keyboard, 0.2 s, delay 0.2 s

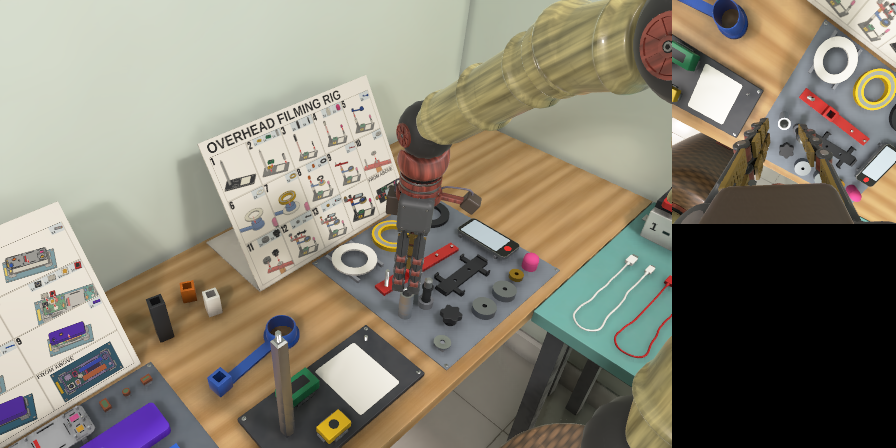R 126 681 694, -1 100 0, 23 0 97, 47. Base. Camera 795, 0 64 77, 100 0 0

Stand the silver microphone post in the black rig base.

> f1
